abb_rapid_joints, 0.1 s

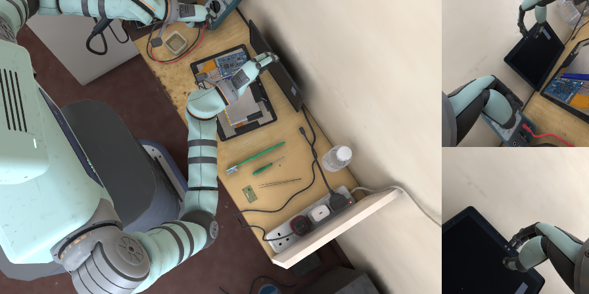R joints 31 9 -52 85 -50 -68 109, 551 5 158, 85 1 -52, 52 1 85, 26, tips 12 20 104, 20 58 105, 6 60 106. L joints 15 44 -30 107 29 -37 35, 496 198 85, 38 -17 -91, -83 38 -41, 0, tips 18 -37 68, 15 -40 105, 5 -37 62. Torso joints 287. Base. Camera 226 -293 1242, 10 16 -98, 85 -53 0
T_ROB_R: MoveAbsJ [30.9,9.0,-52.2,84.9,-50.5,-68.5,109.3], vmax, fine, tool0;
T_ROB_R: g_MoveTo 26.1;
T_ROB_R: Set_thumb [12.3,20.3,104.4];
T_ROB_R: Set_index [20.4,57.9,105.4];
T_ROB_R: Set_middle [5.7,60.0,105.9];
T_ROB_L: MoveAbsJ [14.8,44.1,-30.5,106.9,29.2,-36.7,35.4], vmax, fine, tool0;
T_ROB_L: g_MoveTo 0.0;
T_ROB_L: Set_thumb [17.9,-37.4,67.5];
T_ROB_L: Set_index [14.7,-40.4,104.7];
T_ROB_L: Set_middle [5.0,-37.0,62.4];
Set_torso [286.8];
Set_base [0.0,0.0,0.0];

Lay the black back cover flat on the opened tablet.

T_ROB_R: MoveAbsJ [29.7,9.3,-52.1,88.0,-49.4,-69.2,106.9], vmax, fine, tool0;
T_ROB_R: g_MoveTo 20.8;
T_ROB_R: Set_thumb [12.5,20.3,104.4];
T_ROB_R: Set_index [20.3,55.8,105.3];
T_ROB_R: Set_middle [4.7,52.0,102.9];
T_ROB_L: MoveAbsJ [14.7,44.2,-30.5,107.0,29.2,-36.8,35.4], vmax, fine, tool0;
T_ROB_L: Set_index [14.6,-40.4,105.0];
T_ROB_L: Set_middle [5.0,-37.0,62.3];
Set_base [-0.1,0.1,0.0];
